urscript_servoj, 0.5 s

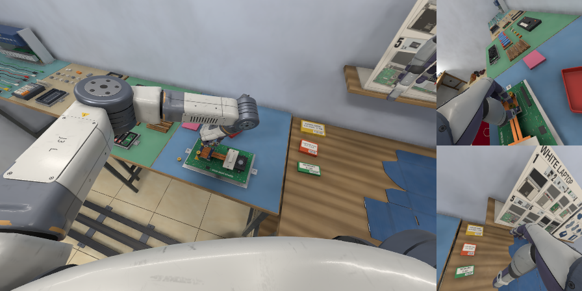R joints 129 83 -95 122 -107 114 -102, 411 -450 367, 0 0 -100, 62 -79 0, 96, tips 15 -12 123, 21 106 124, 4 106 125, -13 107 122, -28 104 102. L joints 87 -1 -104 86 72 -109 155, 499 -19 81, 1 0 -100, -38 -93 0, 3, tips 15 -34 124, 16 -59 125, 6 -45 63, -10 -43 56, -22 -42 51. Torso joints 697. Base. Head -5 54. Camera 124 -7 579, 59 -5 -81, -9 -100 0
servoj([2.2582, 1.4537, -1.6504, 2.1252, -1.8704, 1.9898, -1.7849]) # right
rq_move(0) # right
set_thumb([0.015, -0.012, 0.123]) # right
set_index([0.021, 0.106, 0.124]) # right
set_middle([0.004, 0.106, 0.125]) # right
set_ring([-0.013, 0.107, 0.122]) # right
set_little([-0.028, 0.104, 0.102]) # right
servoj([1.5213, -0.0205, -1.8196, 1.4931, 1.2604, -1.9086, 2.6983]) # left
rq_move(247) # left
set_thumb([0.015, -0.034, 0.124]) # left
set_index([0.016, -0.059, 0.125]) # left
set_middle([0.006, -0.045, 0.063]) # left
set_ring([-0.010, -0.043, 0.056]) # left
set_little([-0.022, -0.042, 0.051]) # left
set_torso([0.697])
set_base([0.000, 0.000, 0.0000])
set_head([-0.0885, 0.9409])

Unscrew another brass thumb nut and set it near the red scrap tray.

servoj([2.2610, 1.4512, -1.6480, 2.1211, -1.8682, 1.9931, -1.7873]) # right
servoj([1.6358, 0.1291, -1.9508, 1.7728, 0.9401, -1.4451, 2.0430]) # left
rq_move(255) # left
set_thumb([0.016, -0.044, 0.121]) # left
set_index([0.018, -0.048, 0.122]) # left
set_ring([-0.011, -0.043, 0.055]) # left
set_torso([0.694])
set_base([0.000, 0.000, 0.0006])
